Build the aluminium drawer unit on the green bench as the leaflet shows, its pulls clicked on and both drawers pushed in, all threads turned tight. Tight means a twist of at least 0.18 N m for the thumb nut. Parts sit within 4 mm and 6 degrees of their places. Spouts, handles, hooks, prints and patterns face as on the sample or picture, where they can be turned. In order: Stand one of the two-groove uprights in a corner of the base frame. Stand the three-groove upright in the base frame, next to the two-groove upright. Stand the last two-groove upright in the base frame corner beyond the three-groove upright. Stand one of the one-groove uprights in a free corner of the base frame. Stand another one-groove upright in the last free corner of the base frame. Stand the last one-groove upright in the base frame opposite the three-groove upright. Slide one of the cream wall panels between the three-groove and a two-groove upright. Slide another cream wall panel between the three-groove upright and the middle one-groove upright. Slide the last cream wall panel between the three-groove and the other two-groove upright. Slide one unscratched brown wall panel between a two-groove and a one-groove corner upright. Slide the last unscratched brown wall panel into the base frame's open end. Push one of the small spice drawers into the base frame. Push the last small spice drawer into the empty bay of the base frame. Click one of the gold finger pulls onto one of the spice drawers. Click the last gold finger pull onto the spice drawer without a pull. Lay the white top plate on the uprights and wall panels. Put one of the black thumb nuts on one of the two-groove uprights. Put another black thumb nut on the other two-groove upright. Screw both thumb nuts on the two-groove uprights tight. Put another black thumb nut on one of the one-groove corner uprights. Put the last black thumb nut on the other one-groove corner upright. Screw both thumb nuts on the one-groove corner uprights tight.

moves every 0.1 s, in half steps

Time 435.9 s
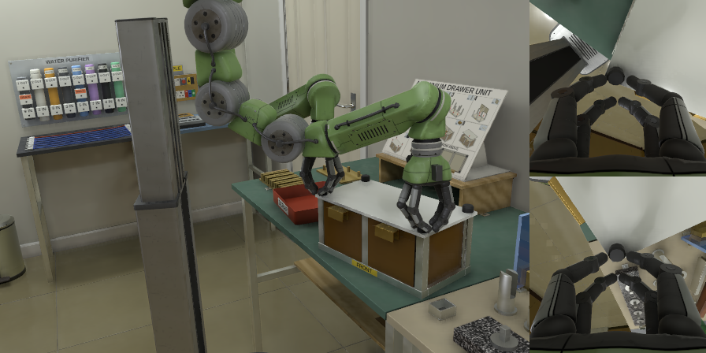C517 R584608492502599490599500516025t517479646i518520646m482508646r482491646e511564522 L533608558494599491585500448027t519519645i518477646m482491645r482509645e486568617

R492470496500502500500t501497501i500502501m500512501r500489501 L504470507502498499500t500503501i500496500m500489501r500512501
R486464483503506501500t501495501i500505501m500513501r500487501 L517466515503494498500t500506501i500493501m500487501r500513501
R478464467504510499500t500491500i500510500m500514500r500486500 L530464523504488499500t500510500i500490500m500487500r500514500
R467468445507516500500t500485500i500515500m500517500r500483500 L548466535506482498500t500515500i500486500m500483500r500517500e521460498
R460474430507520500500t500489500i500511500m500513500r500487500 L562470545508480497500t500510500i500490500e523454499
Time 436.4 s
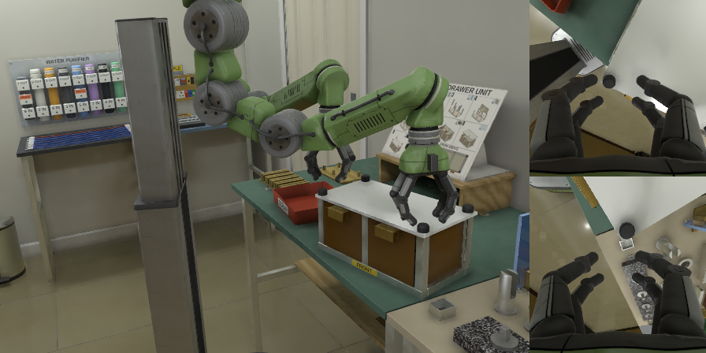C517 R579599483502600494600499507056t518463647i518535647m482533647r482467646e511560519 L542599563496600494590501457059t519536646i518461647m482467647r482533647e489562616

R456476424508522502500t500496500i500505500 L568474551509478496500i500496500e528462498
R454476425508522502500t500501500 L567476549508476494500i500501500e531474496
R460480433506520501500 L556480540507480496500i500503500e527476497
R466484446506516501500 L542484530505486497500e521478498
R475486464503510501500 L523492520503492498500e513486498
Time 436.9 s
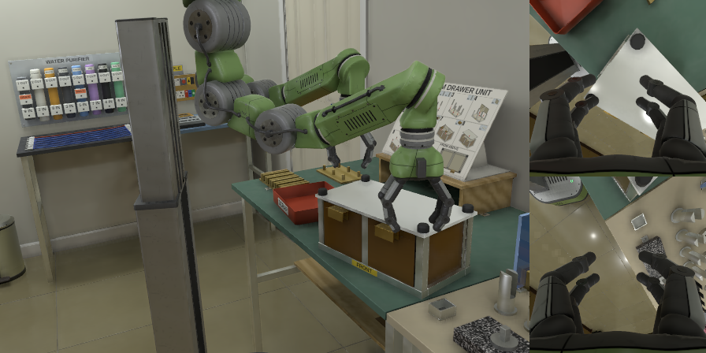C517 R569594466500600500600500490060t518462647i518538647m482537647r482463647e509555510 L557594573499600500596501472061t519538646i518462647m482463647r482538646e495554616

R484492480501506502500 L509496510e506494498
R493496493 L501498504
hold
R499496503499500498500
R498498504
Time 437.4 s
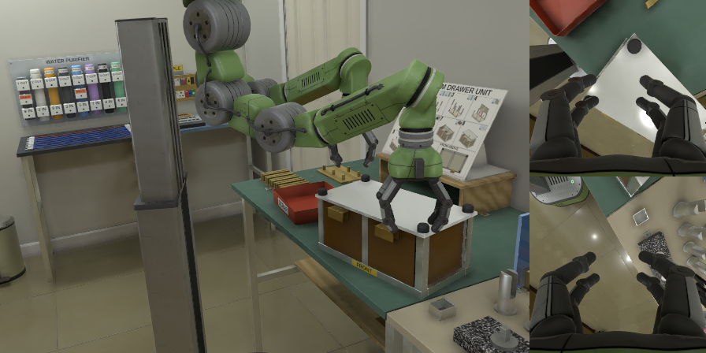C517 R568594464500600500599500489060t518462647i518538647m482537647r482463647e509554509 L557594574500600500596500473061t519538646i518462647m482462647r482538646e496553616

hold
hold
hold
L497498502500498500500
hold
hold
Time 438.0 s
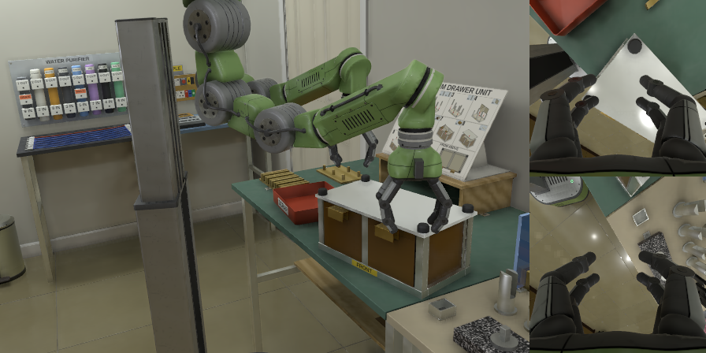C517 R568594464500600500599500489060t518462647i518538647m482537647r482463647e509555509 L557594574500600500596500474061t519538646i518462647m482462647r482538646e496553616

hold
hold
hold
hold
hold
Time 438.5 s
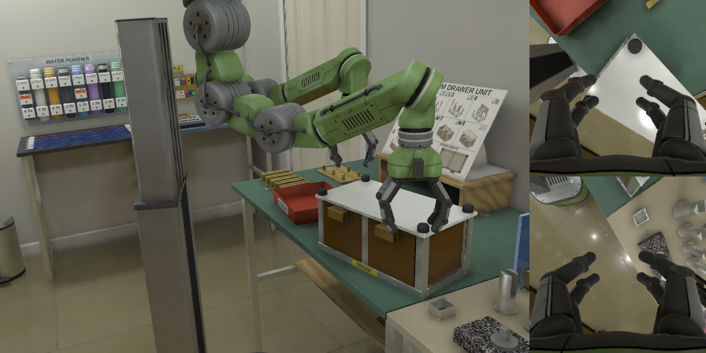C517 R568594464500600500599500489060t518462647i518538647m482537647r482463647e509555509 L557594574500600500596500474061t519538646i518462647m482462647r482538646e496553616

hold
hold
hold
hold
hold
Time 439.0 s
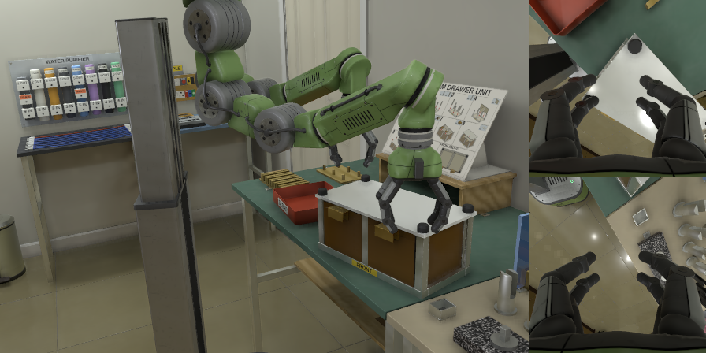C517 R568594464500600500599500489060t518462647i518538647m482537647r482463647e509555509 L557594574500600500596500474061t519538646i518462647m482462647r482538646e496553616

done
